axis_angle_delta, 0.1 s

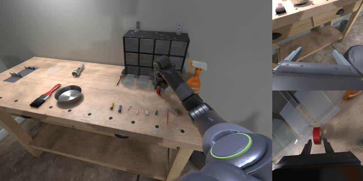R 572 -494 925, 18 -20 -96, -98 -16 -15, 40. L 608 329 841, 28 -77 -57, -96 -23 -16, 110. Camera 130 -46 1409, 66 -42 -62, -54 -84 0

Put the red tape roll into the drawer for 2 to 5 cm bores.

right position: -0.1 -0.2 -1.0; rotation: -0.20 0.98 0.00 1.5
left position: -0.1 0.0 0.0; rotation: -0.19 -0.98 0.02 0.1
